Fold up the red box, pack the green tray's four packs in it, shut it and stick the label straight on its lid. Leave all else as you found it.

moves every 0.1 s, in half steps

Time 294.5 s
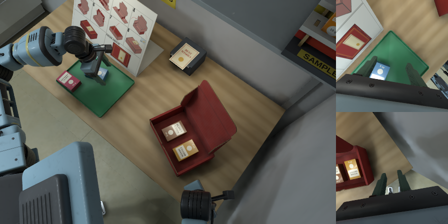C568 R539721262523597512545501411030e512668179 L446729385531595494481500402079e357694366

L414508561500528500500
L448506536500518500500
L482504512
hold
L502500500
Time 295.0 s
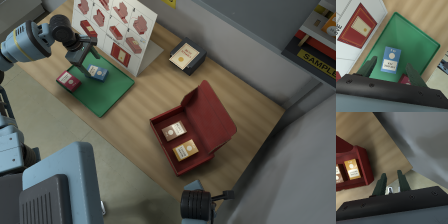C568 R539721262523597512545501411030e512668179 L434731393530595490468500405079e351694363

hold
hold
L500530500
L500558498
L500564498500502500500
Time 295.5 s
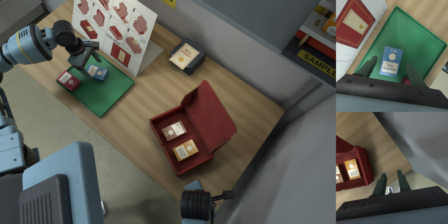C568 R539721263523597512545500411030e512668179 L434739393529595490468500405079e350694362

L500550498
L500528500
hold
L498500500
L500500500500500500465
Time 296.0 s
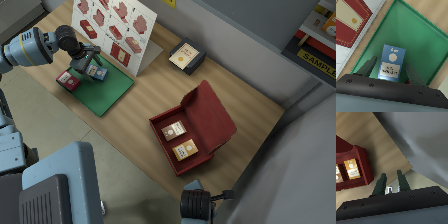C568 R539721263523597512545500411030e512668179 L434744393529595490467500406079e350694362

hold
L500500500
hold
hold
hold
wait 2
